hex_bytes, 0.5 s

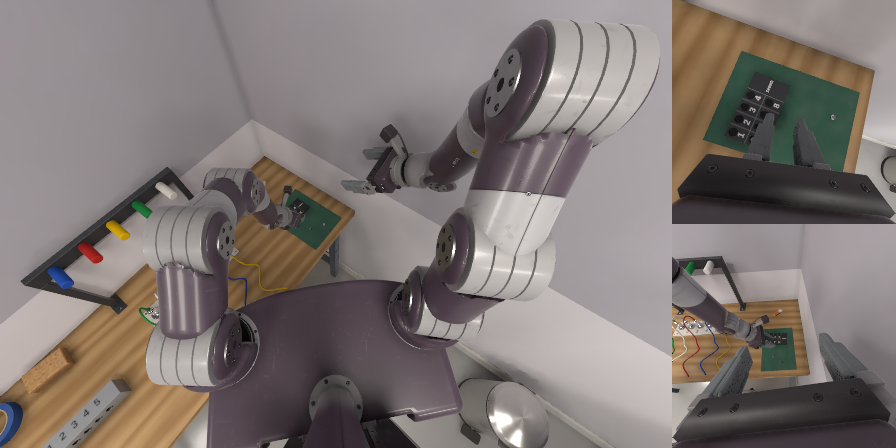R 56 523 424, -65 59 49, 53 -11 84, 94. L -144 872 488, 24 84 48, 89 1 -45, 29. Camera 928, 0 89 46, 100 0 0

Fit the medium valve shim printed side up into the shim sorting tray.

7FE8017FC80080080000094DBC59196D68229D8B05
